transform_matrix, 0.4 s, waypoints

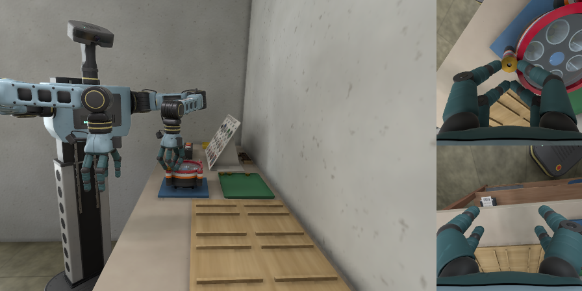R 501 -163 162, 2 1 -100, -66 75 -1, 87, tips 19 -52 131, 19 52 131, -19 52 131, -19 -52 131. L 443 125 123, 0 0 -100, -3 100 0, 20, tips 19 18 131, 19 -18 131, -19 -5 130, -19 8 130. Base. Camera 1146 -446 422, -62 75 -23, 76 65 5
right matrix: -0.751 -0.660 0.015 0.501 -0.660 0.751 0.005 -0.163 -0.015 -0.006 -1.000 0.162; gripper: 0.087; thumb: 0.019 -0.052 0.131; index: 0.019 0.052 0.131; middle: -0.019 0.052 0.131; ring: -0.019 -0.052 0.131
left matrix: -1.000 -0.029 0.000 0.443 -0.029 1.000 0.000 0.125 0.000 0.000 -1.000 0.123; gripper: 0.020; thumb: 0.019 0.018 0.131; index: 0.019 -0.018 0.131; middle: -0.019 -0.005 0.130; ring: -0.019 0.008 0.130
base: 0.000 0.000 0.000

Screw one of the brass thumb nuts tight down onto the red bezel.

right matrix: -0.751 -0.660 0.015 0.501 -0.660 0.751 0.006 -0.164 -0.015 -0.006 -1.000 0.162; gripper: 0.088; ring: -0.019 -0.052 0.132
left matrix: -1.000 -0.017 0.000 0.442 -0.017 1.000 0.000 0.125 0.000 0.000 -1.000 0.123; gripper: 0.002; thumb: 0.019 -0.014 0.112; index: 0.019 0.027 0.098; middle: -0.019 0.036 0.093; ring: -0.019 -0.034 0.095
